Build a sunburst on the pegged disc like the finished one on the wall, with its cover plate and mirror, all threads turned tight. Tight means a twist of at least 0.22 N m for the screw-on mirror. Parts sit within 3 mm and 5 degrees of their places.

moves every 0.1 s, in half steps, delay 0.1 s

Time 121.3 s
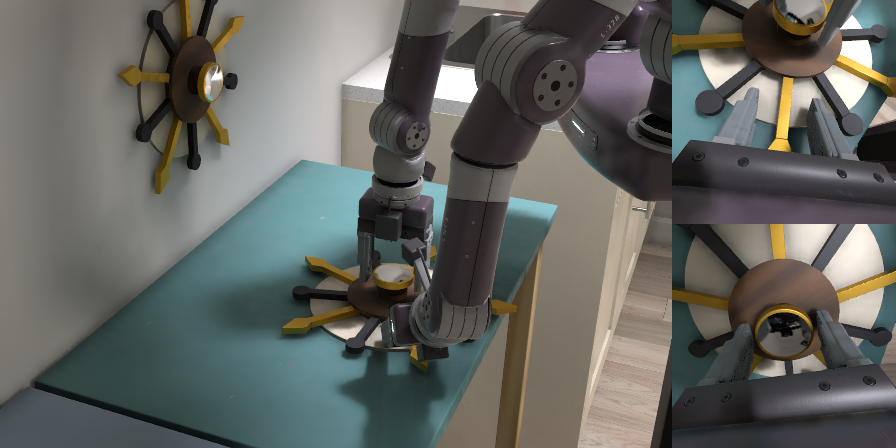C527 R520673549500600500597500477069e541551564 L523678524485563576598500519054e547575486

R500500500500388500500
R500498500501390502500
R500498500501388502500
R501500502500388500500
R501500502500390500500
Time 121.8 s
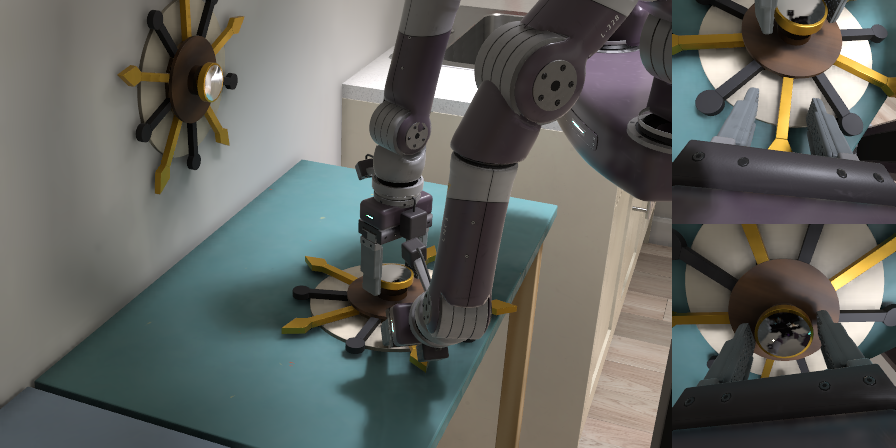C527 R520673549500600500571500570069e541551564 L523678524485563576598500519054e547575486

R498500501500390500500
R500498500500390500500
R500498500500412500500
R501500502500456500500
hold
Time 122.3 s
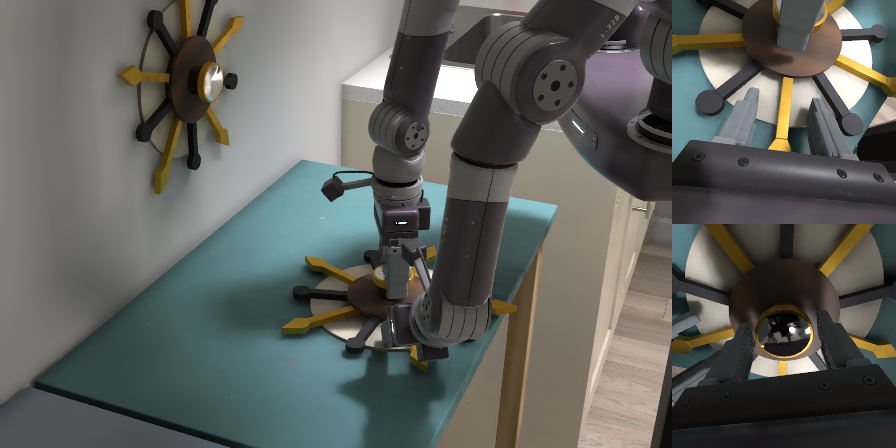C527 R520673549500600500485500599069e541551564 L523678524485563576598500519054e547575486

hold
hold
R500498500500500500460
R500498500500500500460
R500500500498500501460
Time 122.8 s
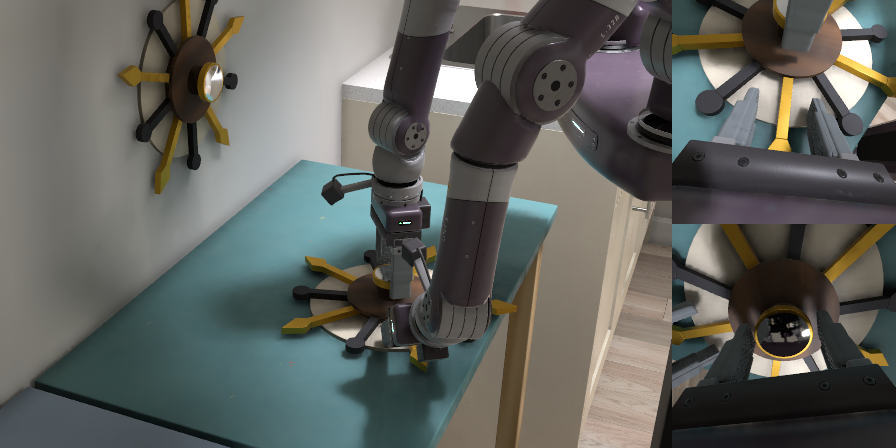C527 R520673549500600500480500598057e541551564 L523678525485563576598500519054e547575486

R500500500498500501490
R500500500500524500490
R500500500500568500490
R500500500498600501500
R500500500500610500500
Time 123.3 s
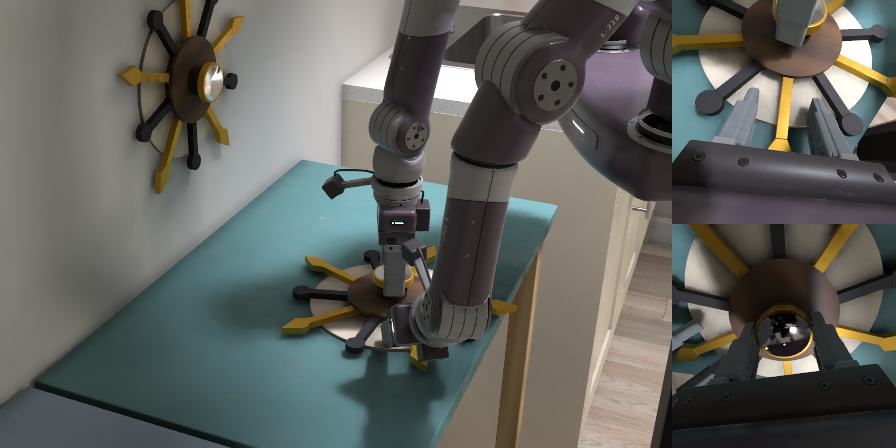C527 R520673549500600500511500599056e541551564 L523678525485563576598500519054e547575486

R500500500500610500500
R500500500500610500500
R500500500500612500500
R500500500498612501500
R500500500498612501500
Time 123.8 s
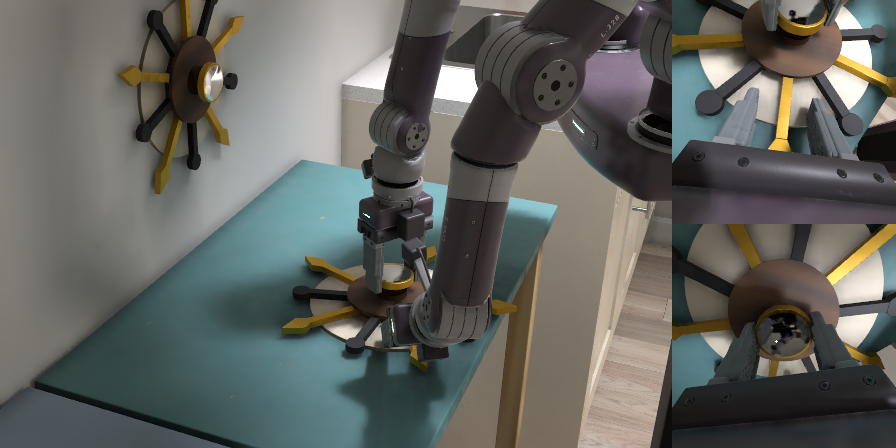C527 R520673549500600500589500545056e541551564 L523678525485563576598500519054e547575486

R500500500498612501500
R500500500500610500500
R500500500500612500500
R500500500500612500500
R500500500498612501500
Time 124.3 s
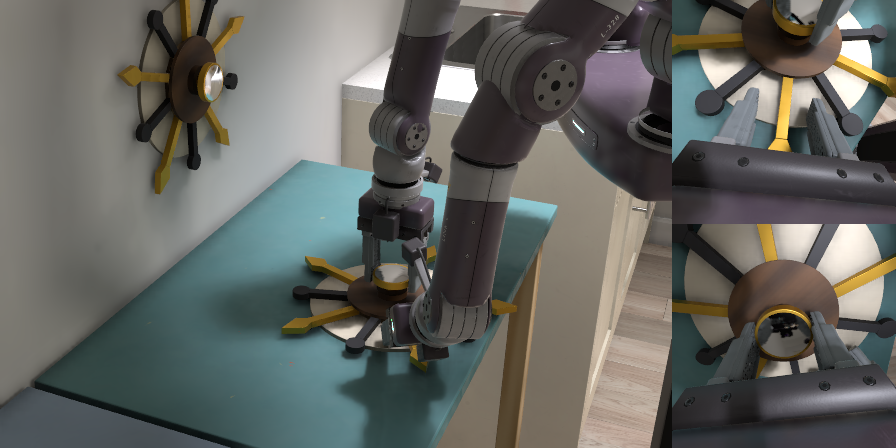C527 R520673549500600500585500448056e541551564 L523678525485563576598500519054e547575486

R500500500498612501500
R500500500500610500500
R500500500499612498500
R500500500499612498500
R500500500498610501500
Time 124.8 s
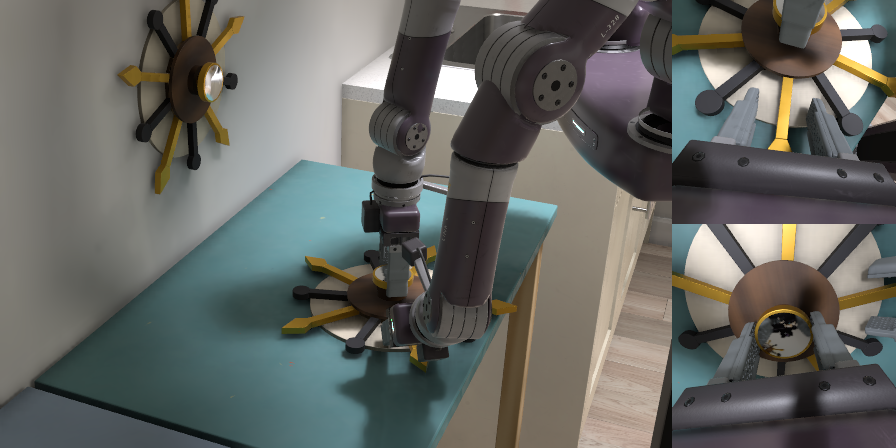C527 R520673549500600500501500400056e541551564 L523678525485563576598500519054e547575486

R500500500498610501500
R500500500498612501500
R500500500498612501500
R500500500498612501500
R500500500498610501500
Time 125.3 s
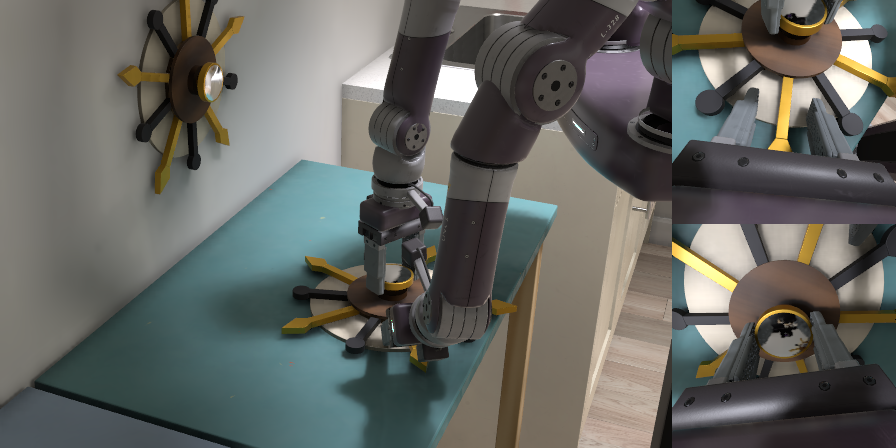C527 R520673549500600500416500445056e541551564 L523678524485563576598500519054e547575486

R500500500498612501500
R500500500498612501500
R500500500500610500500
R500500500500612500500
R500500500500588500500
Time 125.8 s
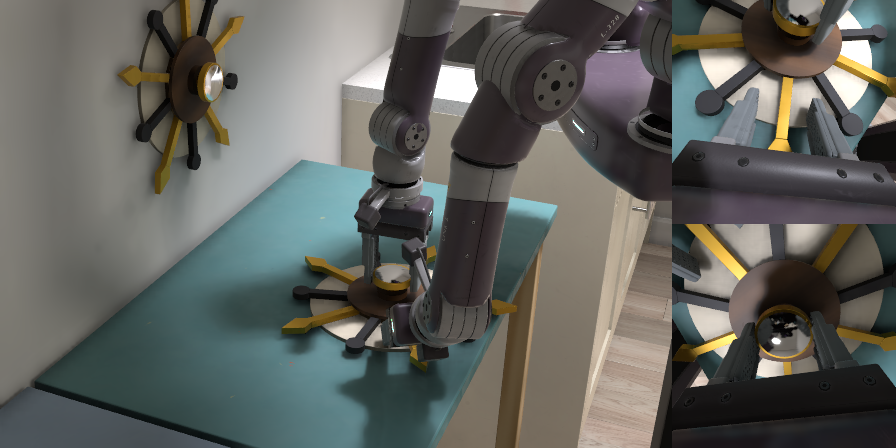C527 R520673549500600500409500541056e541551564 L523678525485563576598500519054e547575486

R500500500500546500500
hold
hold
hold
R500500500500500500513
hold
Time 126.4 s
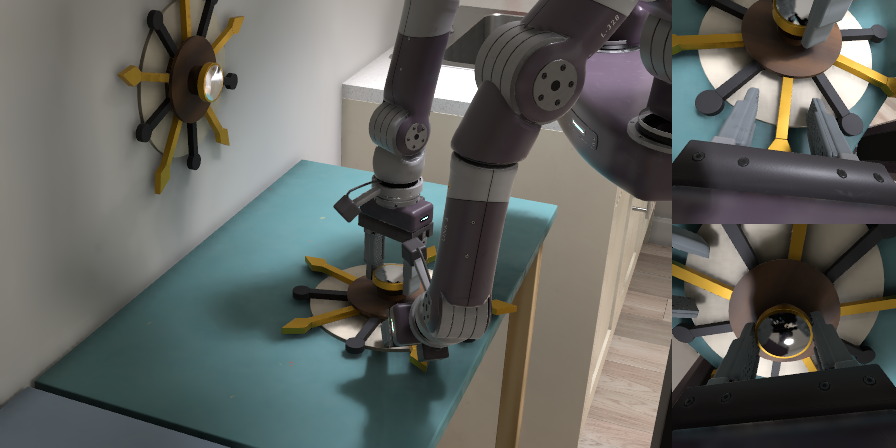C527 R520673549500600500425500567056e541551564 L523678525485563576598500519054e547575486

hold
hold
R501500502500474500500
R501498502500432500500
R501498502500400500500
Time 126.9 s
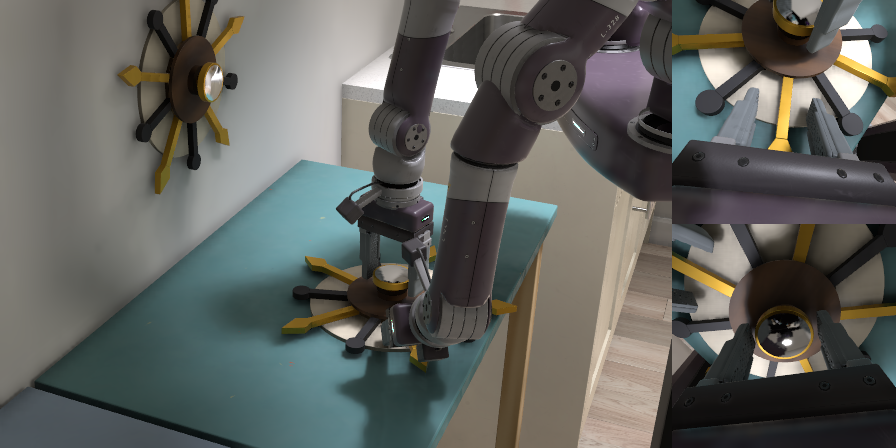C527 R520673549500600500417500556069e541551564 L523678524485563576598500519054e547575486

R501500502500388500500
R501500502500386500500
R500500500500388500500
R500498500500386500500
R500500500500386500500
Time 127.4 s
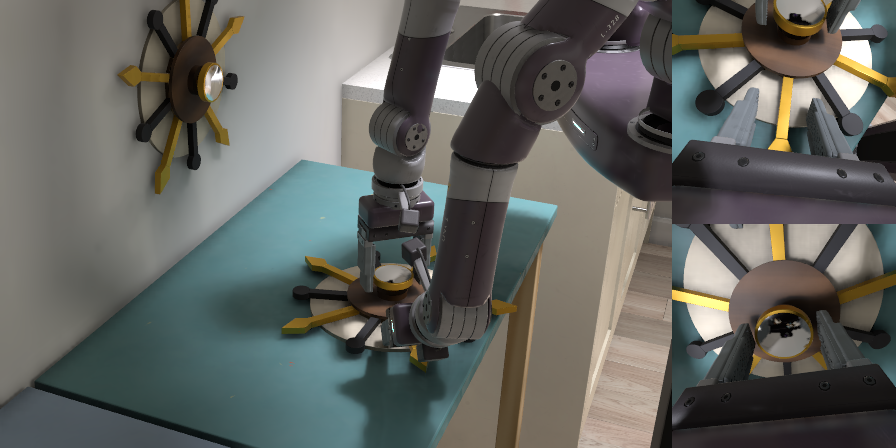C527 R520673549500600500408500460069e541551564 L523678524485563576598500519054e547575486

R501500502500386500500
R501500502500386500500
R501498502500388500500
R500498500500386500500
R500500500500388500500
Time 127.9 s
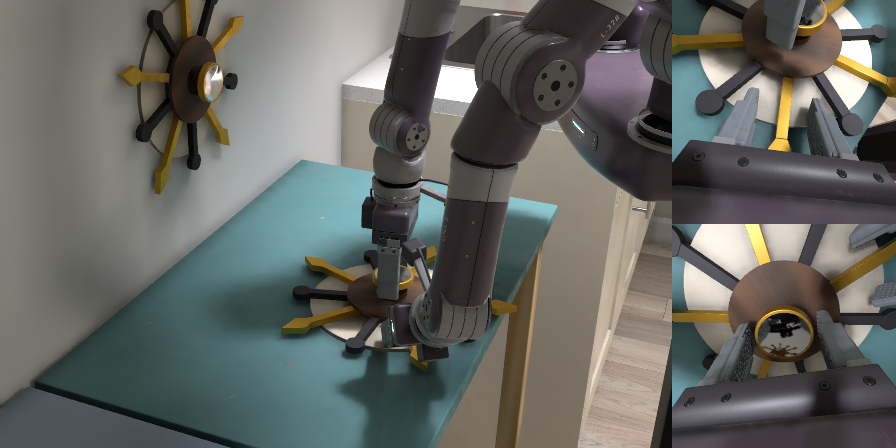C527 R520673549500600500487500401069e541551564 L523678524485563576598500519054e547575486

R500500500500386500500
R501500502500386500500
R499498503500386500500
R499498503501386502500
R500500500501386502500
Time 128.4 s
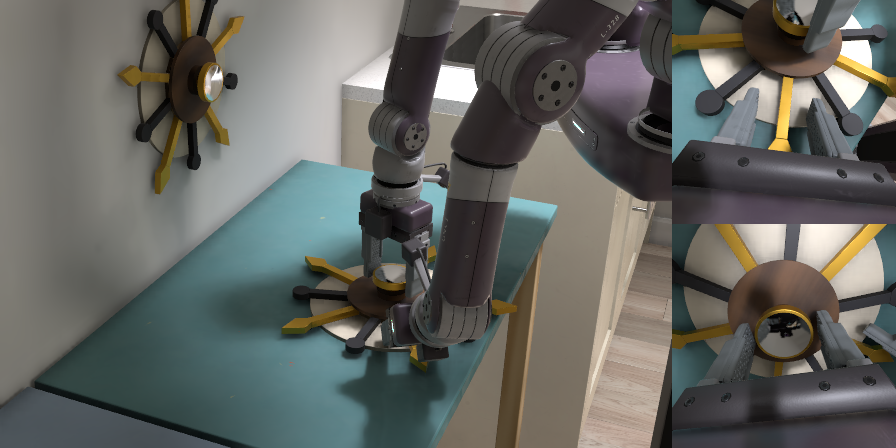C527 R520673549500600500578500437069e541551564 L523678524485563576598500519054e547575486

R502500499500386500500
R500500500500388500500
R499500503500388500500
R501500502500388500500
R501498502501386502500
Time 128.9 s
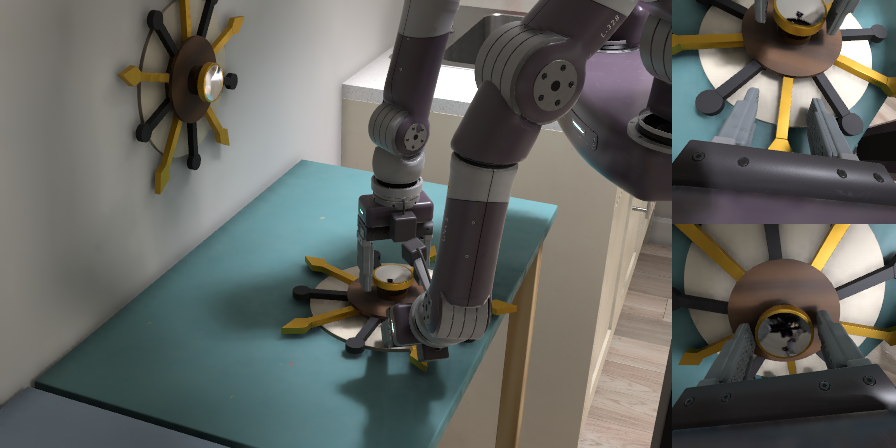C527 R520673549500600500594500534069e541551564 L523678524485563576598500519054e547575486

R500498500501386502500
R500500500500386500500
R501500502500386500500
R501500502500386500500
R501498502500388500500
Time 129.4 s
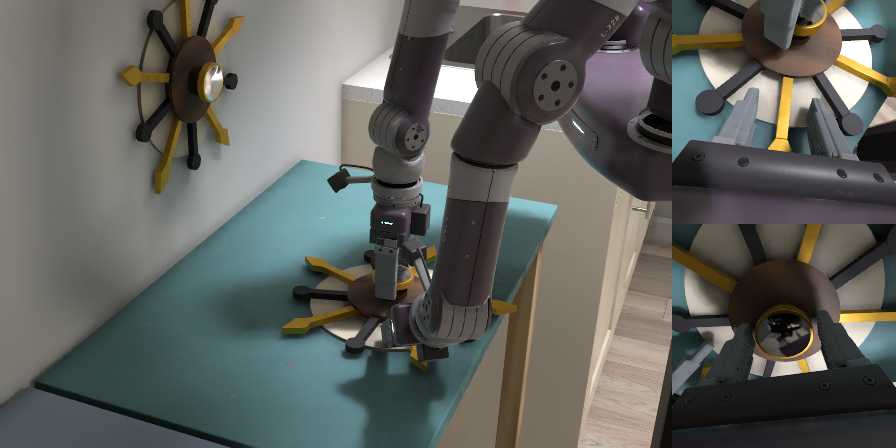C527 R520673549500600500519500598069e541551564 L523678524485563576598500519054e547575486

R500498500500412500500
R500500500500456500500
R500500500500488500500
hold
hold
R501500502500500500460
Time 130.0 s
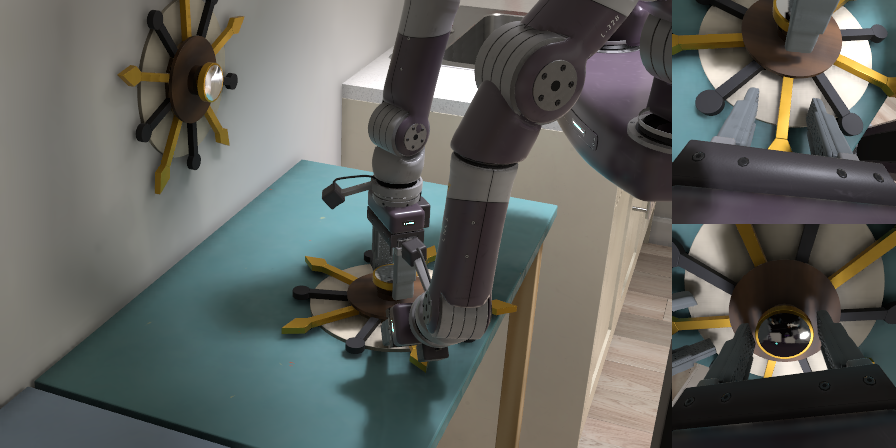C527 R520673549500600500469500595069e541551564 L523678524485563576598500519054e547575486

R501500502500500500460
R501500502500500500460
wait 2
R500498500500500500460
R500498500500500500490
R500498500500500500490
R500498500500524500490
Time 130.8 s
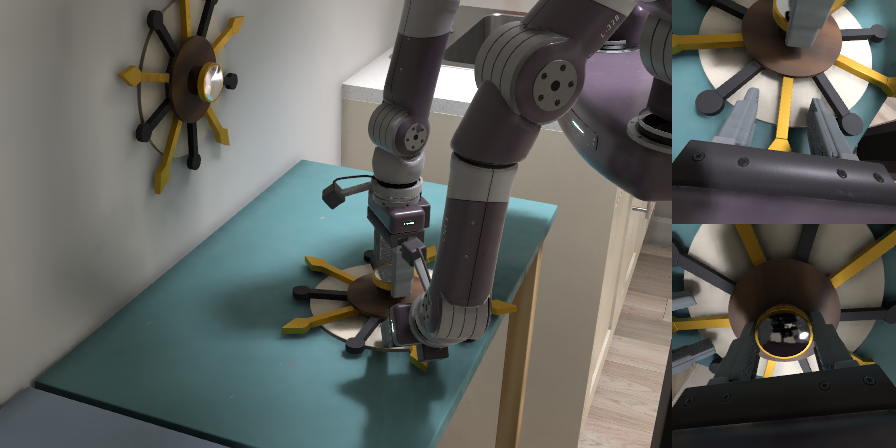C527 R520673549500600500469500595056e541551564 L523678525485563576598500519054e547575486

R500498500500568500500
R500500500500598500500
R500500500500610500500
R500500500500612500500
R500498500500612500500
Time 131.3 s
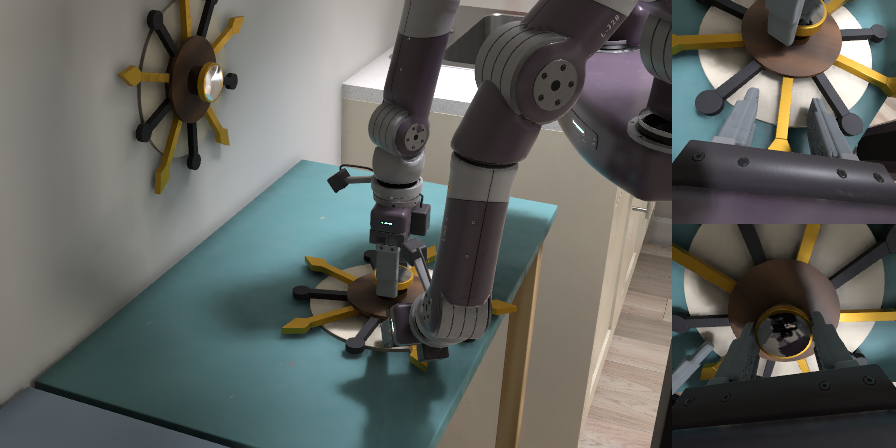C527 R520673549500600500539500592056e541551564 L523678525485563576598500519054e547575486

R500498500500612500500
R500498500500612500500
R500500500500612500500
R500500500500612500500
R500500500500610500500
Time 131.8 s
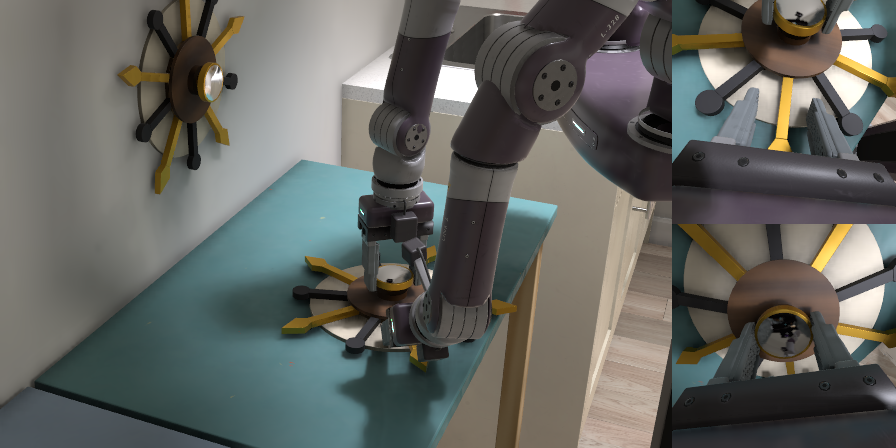C527 R520674549500600500599500517056e541551564 L523678525485563576598500519054e547575486

R500500500500612500500
R500500500500612500500
R500500500498610501500
R500500500498612501500
R500498500500612500500
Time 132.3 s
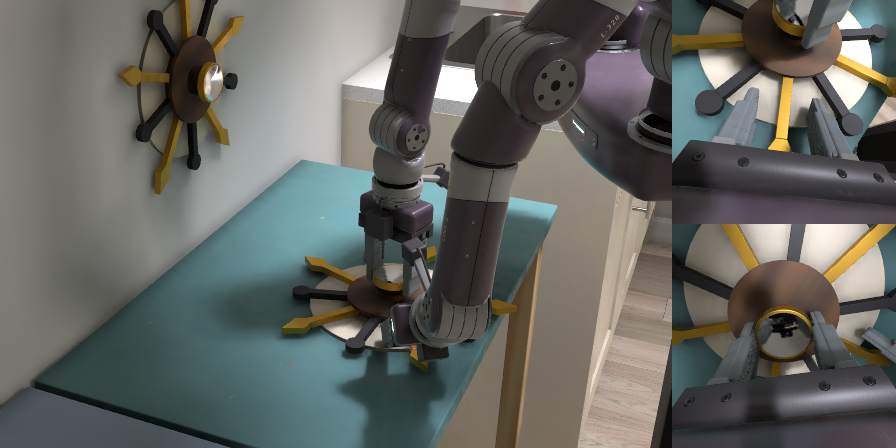C527 R520674549500600500567500426056e541551564 L523678525485563576598500519054e547575486

R500498500499612498500
R500500500499612498500
R500498500498612501500
R500500500498612501500
R500500500498612501500
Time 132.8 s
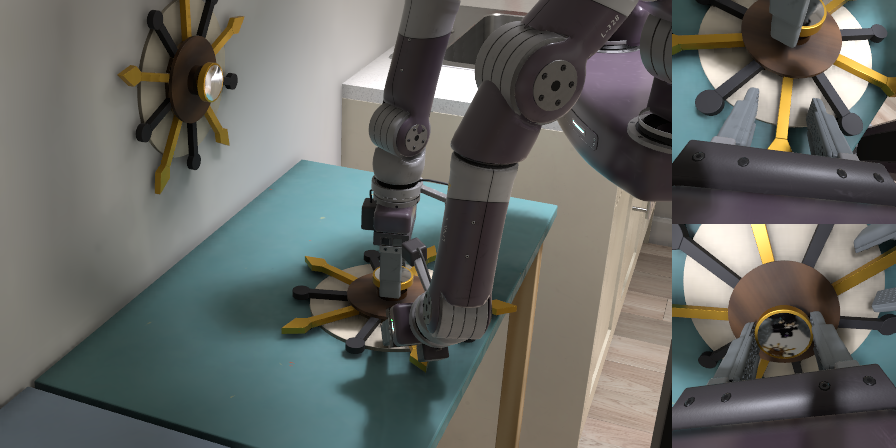C527 R520674549500600500473500404056e541551564 L523678524485563576598500519054e547575486

R500500500498612501500
R500500500498610501500
R500500500498610501500
R500500500498612501500
R500498500498612501500
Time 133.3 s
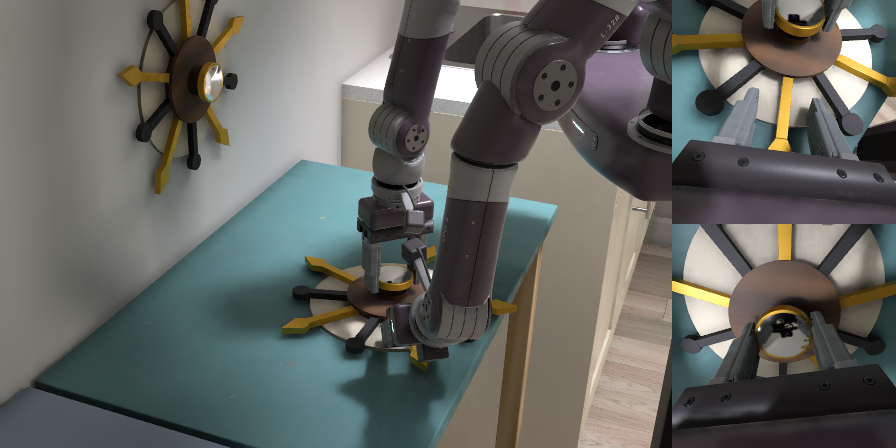C527 R520674549500600500404500472056e541551564 L523678524485563576598500519054e547575486

R500498500498598501500
R501500502498574501500
R501500502500558500500
R501498502500550500500
R501498502500540500500
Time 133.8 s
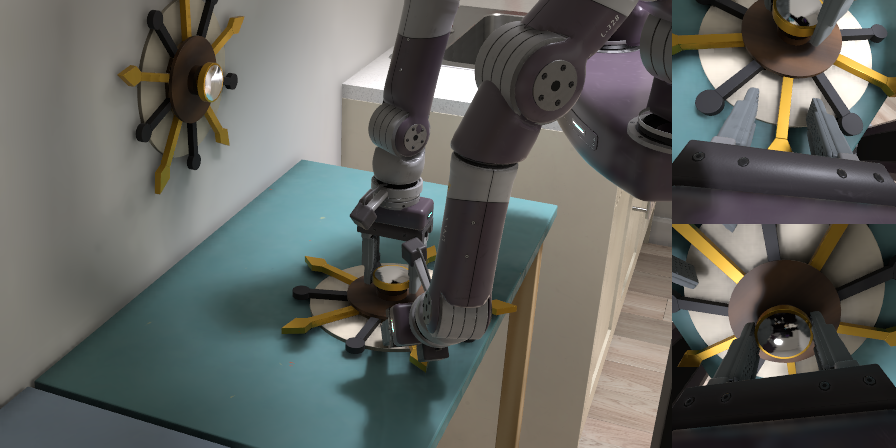C527 R520674549500600500409500542056e541551564 L523678524485563576598500519054e547575486

R500500500500522500500
hold
hold
hold
R500500500500504500518
hold
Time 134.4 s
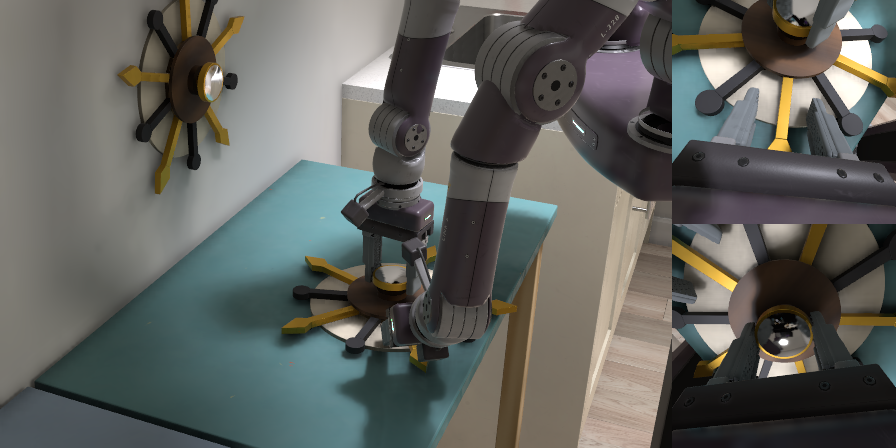C527 R520674549500600500415500553056e541551564 L523678525485563576598500519054e547575486

hold
R501498502
R501478504
R501444504
R512428514 L503494503
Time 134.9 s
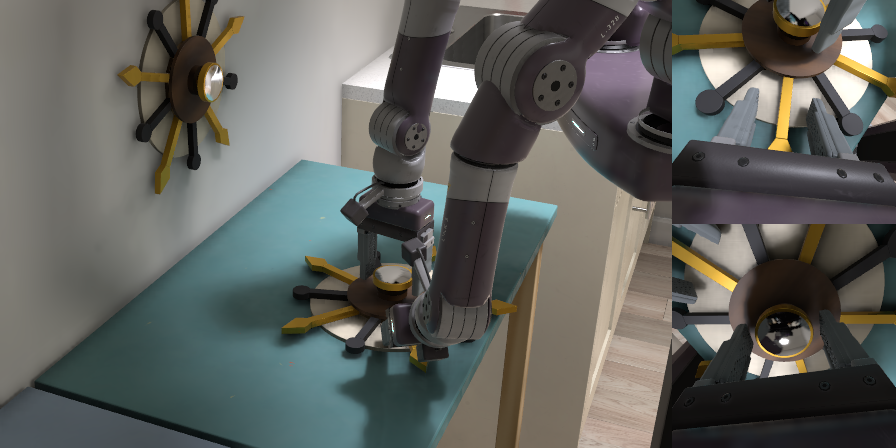C527 R520672549500600500416500554074e541550564 L523678524485563576598500519054e547575486

R529436534 L504464500
R545450553500500500504 L503434492
R556466566 L507424480
R562476570 L511430468e534444489
R560480569 L512438454
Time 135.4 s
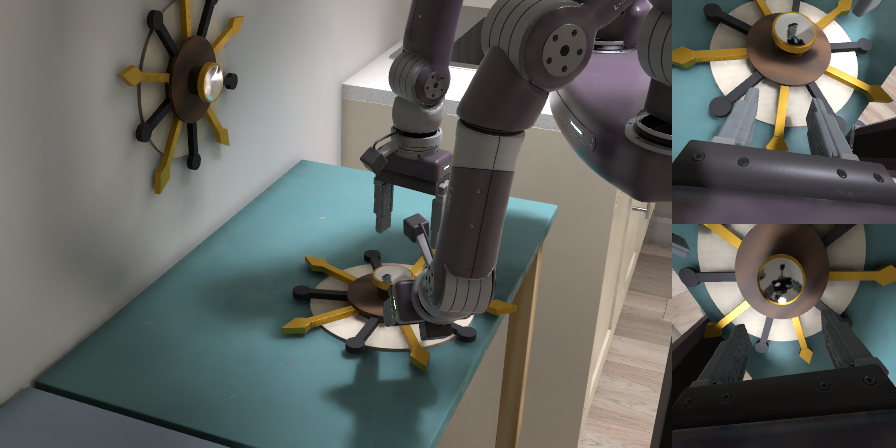C527 R528658559499600499416500554078e547534571 L524668522485564575598500519054e549564486

R546486555 L510454460
R524494529 L506476478
R507498508502500499503
hold
hold
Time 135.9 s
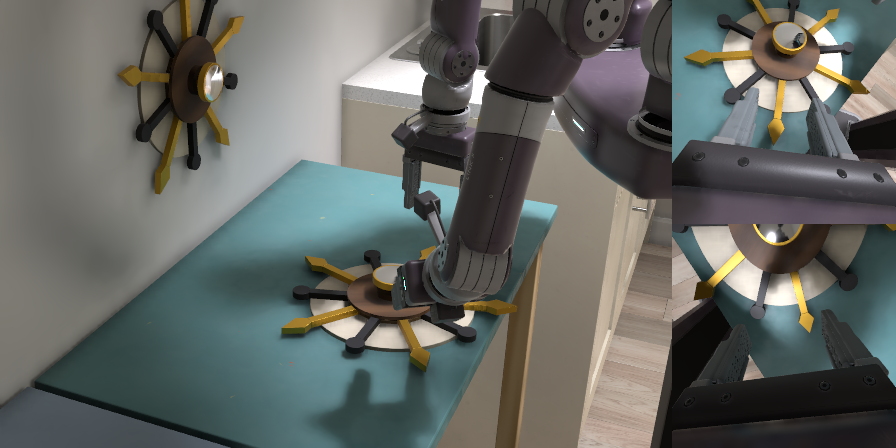C527 R537655569500600500416500554079e550529576 L526658515485564575598500519054e555556483

hold
hold
hold
L501500502
R501500504
hold
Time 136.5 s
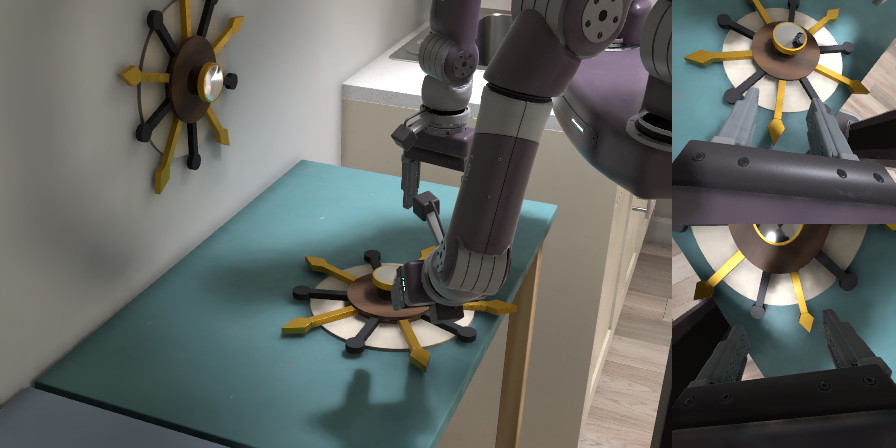C527 R537655569500600500416500554081e550529576 L525659515485564575598500519054e554557483

hold
hold
hold
hold
hold
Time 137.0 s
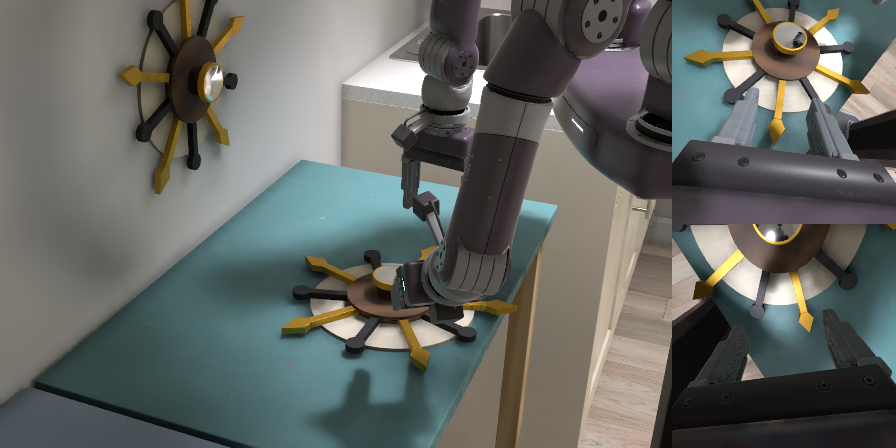C527 R537655569500600500416500554081e550529576 L525659515485564575598500519054e554557483

hold
hold
hold
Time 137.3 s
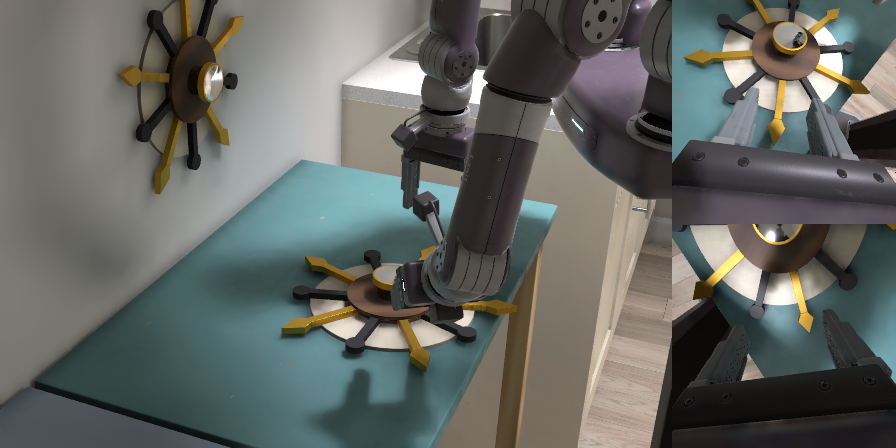C527 R537655569500600500416500554081e550529576 L525659515485564575598500519054e554557483

hold
hold
hold
hold
hold
L501498504
done
